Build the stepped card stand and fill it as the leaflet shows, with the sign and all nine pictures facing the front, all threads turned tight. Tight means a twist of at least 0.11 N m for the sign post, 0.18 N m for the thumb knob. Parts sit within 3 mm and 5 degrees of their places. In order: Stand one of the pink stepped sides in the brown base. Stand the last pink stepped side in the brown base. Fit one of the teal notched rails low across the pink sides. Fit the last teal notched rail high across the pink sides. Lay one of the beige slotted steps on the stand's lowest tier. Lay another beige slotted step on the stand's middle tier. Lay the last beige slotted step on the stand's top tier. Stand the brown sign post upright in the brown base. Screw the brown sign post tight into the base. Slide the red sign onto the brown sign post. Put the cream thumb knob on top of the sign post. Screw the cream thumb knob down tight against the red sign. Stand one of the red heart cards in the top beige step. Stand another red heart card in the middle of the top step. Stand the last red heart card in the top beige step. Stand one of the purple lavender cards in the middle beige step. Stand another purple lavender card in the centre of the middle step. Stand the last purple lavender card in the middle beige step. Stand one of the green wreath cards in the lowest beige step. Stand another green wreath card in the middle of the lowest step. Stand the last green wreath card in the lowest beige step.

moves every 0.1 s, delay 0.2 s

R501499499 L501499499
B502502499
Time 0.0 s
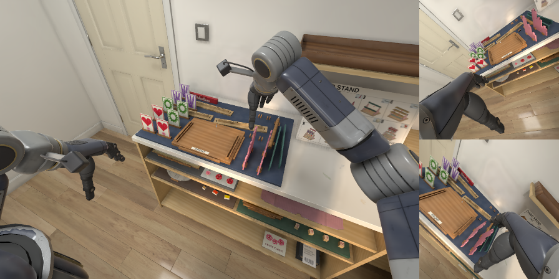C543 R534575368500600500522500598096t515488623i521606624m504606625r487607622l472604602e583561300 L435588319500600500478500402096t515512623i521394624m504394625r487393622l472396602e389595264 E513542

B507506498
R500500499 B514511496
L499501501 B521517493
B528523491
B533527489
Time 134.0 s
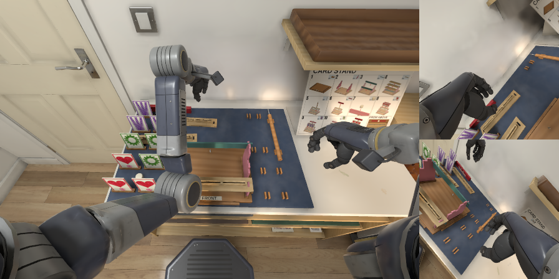C555 R573596310500600499471501596035t515522624i524572625m506572625r490540566l479539560e605606249 L494598375500599513464512407024t515473625i521433625m504434625r487433622l472431609e480603291 E500554

L506507522503504500500e469498516
L501515520501503500500e467498514
L496522519499501500500e466497512
L490528517497500500500e465497510
L484533515496499499500e465497508
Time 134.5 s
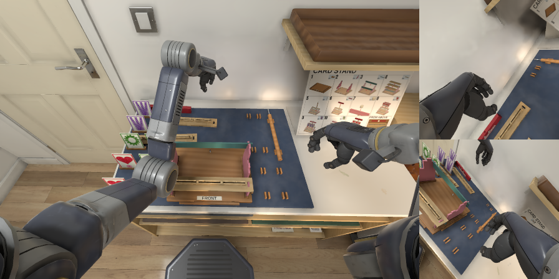C555 R573596310500600499471501596035t515522624i524572625m506572625r490540566l479539560e605606249 L499600389501598519457517411024t515473625i521433625m504433625r487433622l472431609e464602300 E500554

L478536512495497499500e466497505
L474537510495495499500e469497503
L471536507495495500500e471497502
L470534505494495500500e474496501
L470530503495494499500e478496500
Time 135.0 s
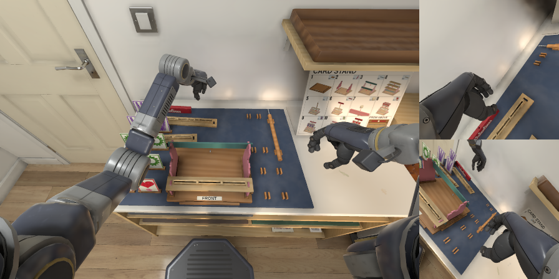C555 R573596310500600499471501596035t515522624i524572625m506572625r490540566l479539560e605606248 L490619397500599510461510408024t515473625i521433625m504433625r487433622l472431609e446601304 E500554

L473525501496494499500e482497499
L478520500497495500500e486498499
L484513499498497500500e491498500
L491506499499499500500e495498500
hold
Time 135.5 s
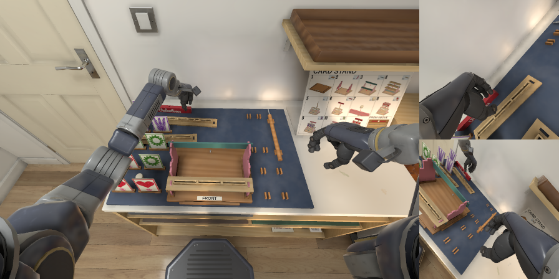C555 R573596310500600499471501596035t515522624i524572625m506572625r490540566l479539560e606606248 L475635398500600501471501404024t515473625i521433625m504433625r487433622l472431609e434599303 E500554

hold
L500499499
hold
L499501499
L499505499
L499511498500499500500
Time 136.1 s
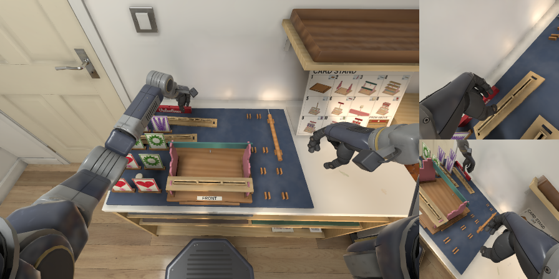C555 R573596310500600499471501596035t515522624i524572625m506572625r490540566l479539560e605606248 L473637398500600500472500404024t515473625i521433625m504433625r487433622l472431609e433599303 E500554

L500519499
L500525499
L499521499
L499513499
hold
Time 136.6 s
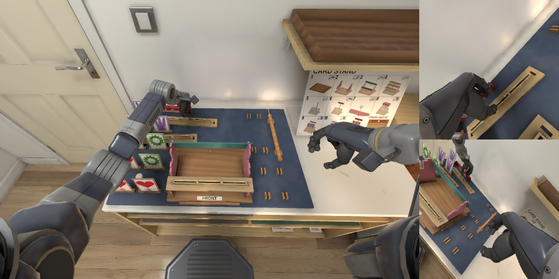C555 R573596310500600499471501596035t515522624i524572625m506572625r490540566l479539560e605606248 L473647398500600500472500404024t515473625i521433625m504433625r487433622l472431609e434601302 E500554

hold
hold
L499500499
hold
hold
hold
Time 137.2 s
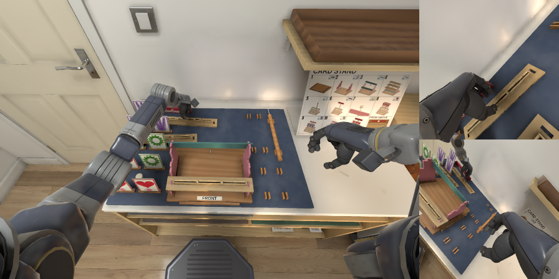C555 R573596310500600499471501596035t515522624i524572625m506572625r490540566l479539560e605606248 L473649398500600500472500404024t515473625i521433625m504433625r487433622l472431609e435602301 E500554

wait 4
L499502498
L498506497
L498512497
L498516498t500495500i500504500m500504500r500505500l500505500
L499514499t500494500i500505500m500505500
L500509499i500505500m500505500r500506500l500505500
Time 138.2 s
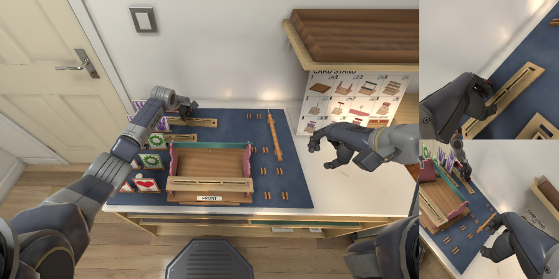C555 R573596310500600499471501596035t515522624i524572625m506572625r490540566l479539560e605606248 L472652398500600500472500404024t515473625i521433625m504433625r487433622l472431609e435603301 E500554

L500504498t500495500i500505500m500505500r500506500l500506500
Lt500495500i500505500m500505500r500506500l500506500
Lt500495500i500501500m500505500r500506500l500506500
Lt500500499m500505500r500506500l500506500
Lt500494498i500505498m500501499
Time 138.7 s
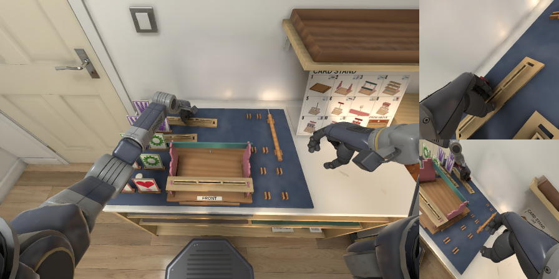C555 R573596310500600499471501596035t515522624i524572625m506572625r490540566l479539560e605606248 L472657398500600500472500404010t515466625i521439626m504441625r487442622l472440609e436604300 E500554

Lt501485495i500510497m500503498l501502500
Lt502476491i499513496m500504497r501503499
Lt502473489i499514495m500505497
L500496500t502475490
L500491500m501506498r500504498
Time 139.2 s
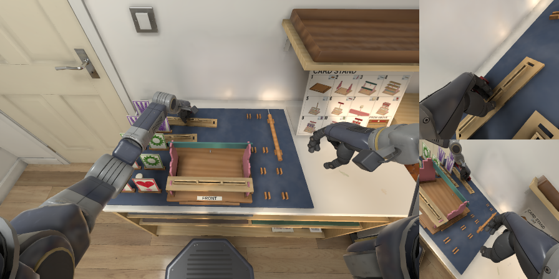C555 R573596310500600499471501596035t515522624i524572625m506572625r490540566l479539560e605606248 L472657398500600500472500404007t516464624i521441626m504443625r487447622l473446610e436604300 E500554

L500485499
L499482499
L499483499
L499488499
L499494499
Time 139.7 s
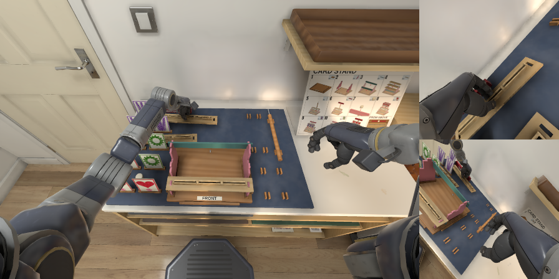C555 R573596310500600499471501596035t515522624i524572625m506572625r490540566l479539560e605606248 L472651398500600500472500404007t516464624i521441626m505444625r487448622l473446610e435603300 E500554

hold
hold
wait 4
L501494498
L503487496
L506476494
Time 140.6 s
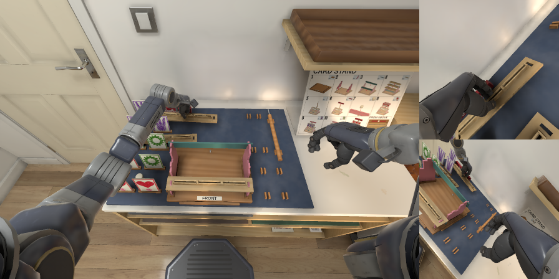C555 R573596310500600499471501596035t515522624i524572625m506572625r490540566l479539560e605606248 L472649398500600500472500404007t516464624i521441626m505444625r487448622l473446610e435602301 E500554

L509467491
L512459487e496493505
L514456482499499500500t500476490e496493505
L515461472e497499500
L516468463e497506494
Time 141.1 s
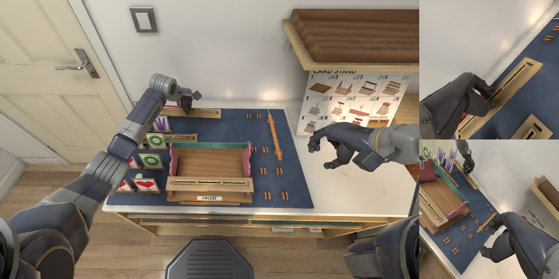C555 R573596310500600499471501596035t515522624i524572625m506572625r490540566l479539560e605606248 L476635394500600500473500404007t516464624i521441626m505444625r487448622l473446610e433601301 E500554

L515474456500500499500e497510490
L514479452
L514483451499499500500
L514485450
L514486450
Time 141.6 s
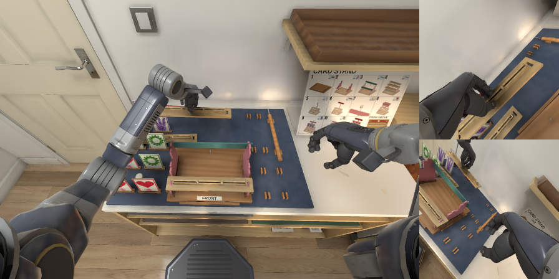C555 R573596310500600499471501596035t515522624i524572625m506572625r490540566l479539560e606606248 L485618374501600501474501404007t516464624i521441626m505444625r487448622l473446610e432605297 E500554

L514487449499500500500
L514488449499499500500e505506495
L514490448
L513494448
L513499448499499500500
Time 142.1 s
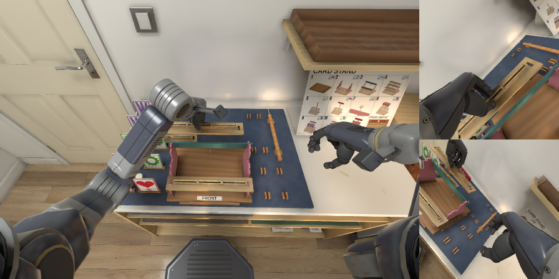C555 R573596310500600499471501596035t515522624i524572625m506572625r490540566l479539560e605606249 L493610347501600501475501403007t516464624i521441626m505444625r487448622l473446610e434610292 E500554

L513509450
L512519456
L508527474e498516473
L504529493e493514473
L501523503e494509480
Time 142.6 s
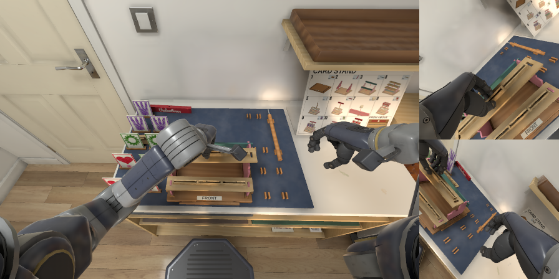C555 R573596310500600499471501596035t515522624i524572625m506572625r490540566l479539560e605606249 L500613321501600501477501403007t516464624i521441626m505444625r487448622l473446610e439617285 E500554

L500514506e496505489
L500506504e498502495
L499501500e499501498
Le499501500
hold
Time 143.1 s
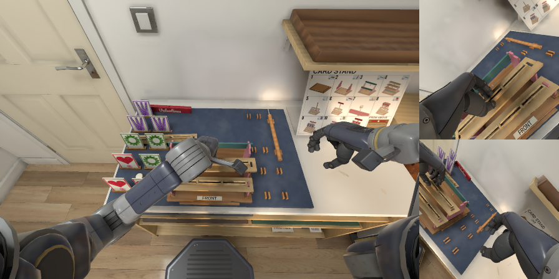C555 R573596311500600499471501596035t515522624i524572625m506572625r490540566l479539560e605606249 L501623321501600500477500403007t516464624i521441626m505444625r487448622l473446610e437621275 E500554

hold
hold
hold
L499502502501500499500
L498505504502501499500
hold
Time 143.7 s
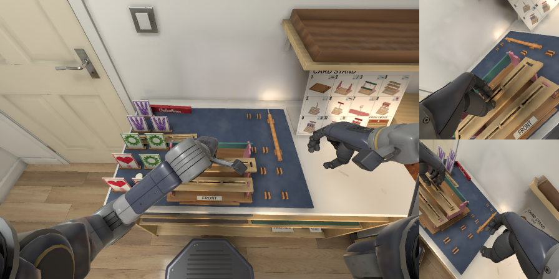C555 R573596311500600499471501596035t515522624i524572625m506572625r490540566l479539560e605606249 L501623321501600500477500403007t516464624i521441626m505444625r487448622l473446610e437621275 E500554

hold
L499499499t499476491m500506497r501504498
hold
hold
hold
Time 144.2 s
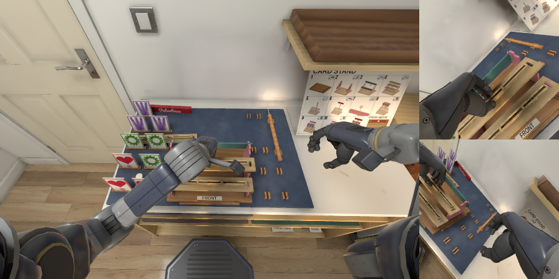C555 R573596311500600499471501596035t515522624i524572625m506572625r490540566l479539560e605606249 L501625322502600501476502403007t516464625i521441626m504444625r487448622l473446610e436622273 E500554

hold
hold
hold
L499500499
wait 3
L499501502499501500500
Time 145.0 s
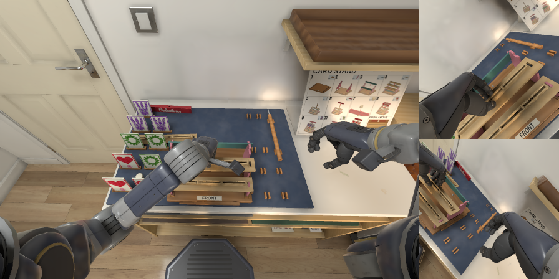C555 R573596311500600499471501596035t515522624i524572625m506572625r490540566l479539560e605606249 L501625322502600502476502403007t516464625i521441626m504444625r487448622l473446610e436622273 E500554

L499502504498501499500
L499502505
L499502504499500500500
L499503501
L499505498
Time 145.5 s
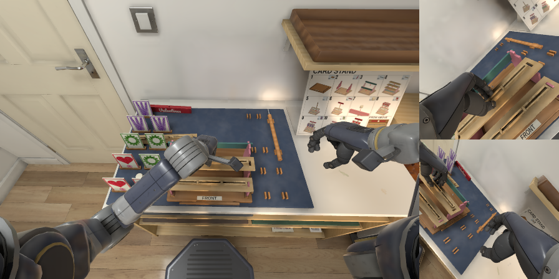C555 R573596311500600499471501596035t515522624i524572625m506572625r490540566l479539560e605606249 L501626324502600499475500403007t516464625i521441626m504444625r487448622l473446610e436622273 E500554

L499506498
L499504499
L499502499
hold
hold
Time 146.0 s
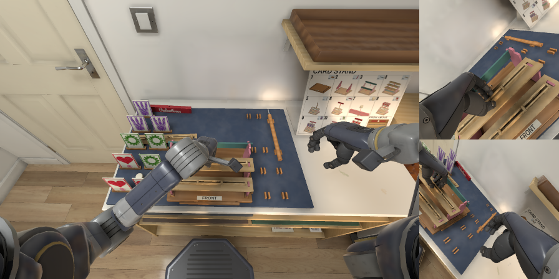C555 R573596311500600499471501596035t515522624i524572625m506572625r490540566l479539560e605606249 L501629324502600499475500403007t516464625i521441626m504444625r487448621l473446610e436623271 E500554

hold
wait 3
L499502498
L499505498
hold
hold
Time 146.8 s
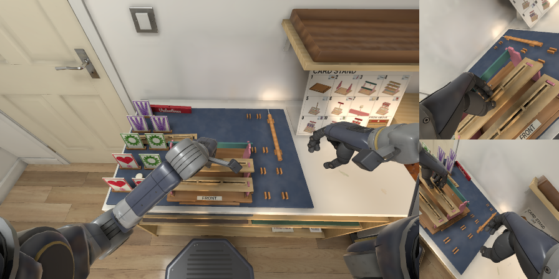C555 R573596311500600499471501596035t515522624i524572625m506572625r490540566l479539560e605606249 L501629324502600499475500403007t516464625i521441626m504444625r487448622l473446610e436623270 E500554

L499500499500501500500
hold
hold
L499501499t499481493i500511496m500504498r501503499
Lt499494498i500504499m500501499r500501500
Lt500501500i500499500m500499500r500499500l500499500
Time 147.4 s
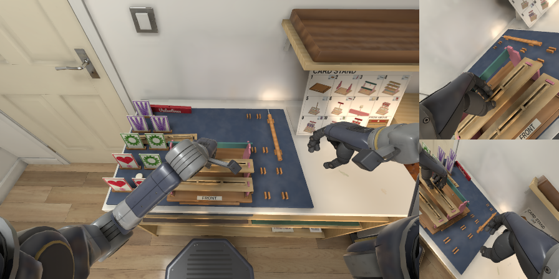C555 R573596311500600499471501596035t515522624i524572625m506572625r490540566l479539560e605606249 L501630324502600499474500403007t516464625i521441626m504444625r487448621l473446610e436623269 E500554

Lt500502500i500498500m500498500r500498500l500497500
Lt500503500i500497500m500497500r500496500l500496500
Lt500504500i500496500m500496500r500495500l500495500
Lt499508499i500493499m500494500r500489500l500489500
Lt499508499i500493499m500495500r500492500
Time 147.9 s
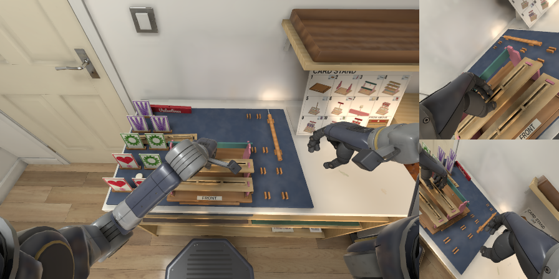C555 R573596311500600499471501596035t515522624i524572625m506572625r490540566l479539560e605606249 L501630324502600499474500403012t516466625i521438626m504441625r487444622l473443610e436623269 E500554

Lt499507500i500494500r500494500
Lt499504500i500499500
Lt500499501i500503501
hold
Lt500497500i500500499
